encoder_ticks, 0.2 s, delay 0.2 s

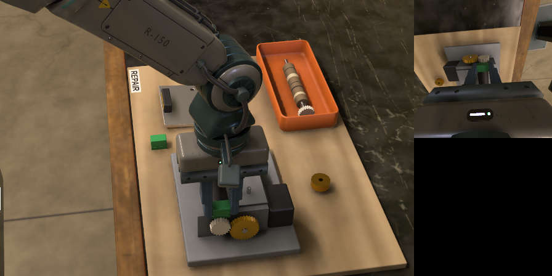R joints 36 24 37 119 -20 44 -73, 481 -38 92, -1 0 -100, -100 7 1, 25. Torso joints 507. Base. Camera 326 -644 784, 16 72 -67, 97 -22 0
2460,2321,2469,3397,1817,2551,1220,25,507,0,0,2048

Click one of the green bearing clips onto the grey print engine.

2464,2328,2469,3396,1820,2553,1214,0,507,0,0,2048
